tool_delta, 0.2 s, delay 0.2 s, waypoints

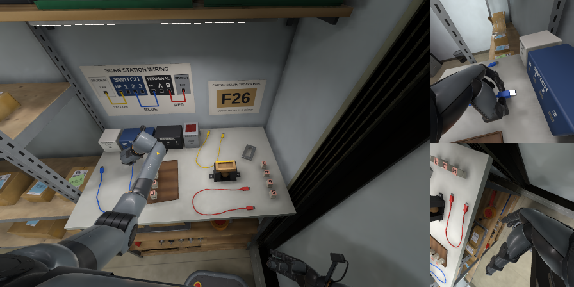R 186 646 78, -91 26 32, 36 89 29, 96, tips 17 -13 122, 29 106 123, 6 107 125, -18 107 121. L -409 668 508, -8 93 37, 95 -5 32, 3, tips 17 -31 107, 25 -56 109, 6 -45 63, -14 -43 56. Base. Head 6 48. Camera 708, 0 74 67, 100 0 0

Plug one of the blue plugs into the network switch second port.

R500500500r500500500 L500500503497512497497t502494498i500506496m500500500r500501501 B500500500
